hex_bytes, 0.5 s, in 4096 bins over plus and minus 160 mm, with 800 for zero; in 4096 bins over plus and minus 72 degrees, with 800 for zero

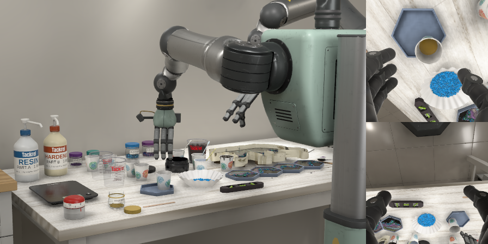R 226 265 1720, 0 100 0, -85 0 -53, 101, tips 0 -60 145, 23 102 129, 0 58 147, -23 102 129. L -59 411 1964, 0 100 2, 5 -2 100, 85, tips 0 52 145, 23 -50 147, 0 -50 147, -23 -50 147. Camera 548, 0 16 99, 100 -1 0

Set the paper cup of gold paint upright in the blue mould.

8008008008008008003118008008008008008008008008008008008008328169947FC8128015F38007CE801800812800800813800800812800
